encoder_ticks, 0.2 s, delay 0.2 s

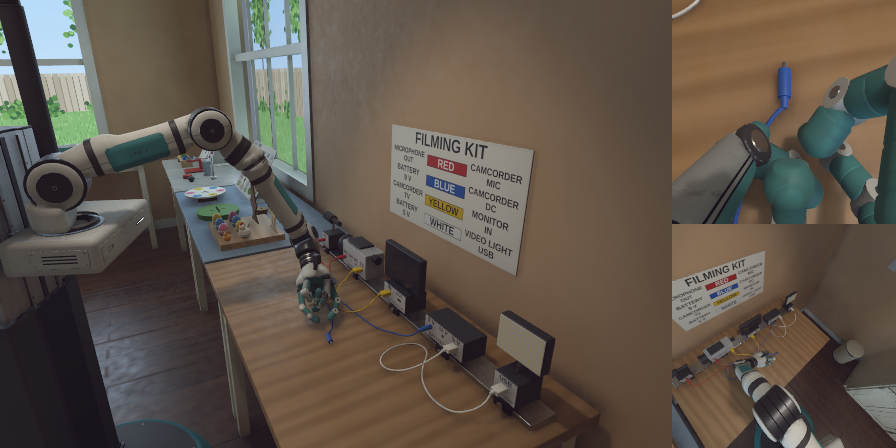R joints -19 68 82 114 -63 112, 650 -9 41, 18 -80 -58, -65 34 -67, 28, tips 0 24 109, 26 -8 108, 10 15 146, 16 -19 81, -18 -6 147. Torso joints 738. Base. Camera 625 -966 649, 6 94 -34, 100 -7 -2
1830,2822,2986,3349,1334,3326,28,0,24,109,26,-8,108,10,15,146,16,-19,81,-18,-6,147,738,0,0,2048

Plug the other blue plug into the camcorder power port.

1837,2825,2986,3340,1339,3326,29,0,28,100,26,-8,108,10,15,147,13,-17,93,-17,-5,146,738,0,0,2048
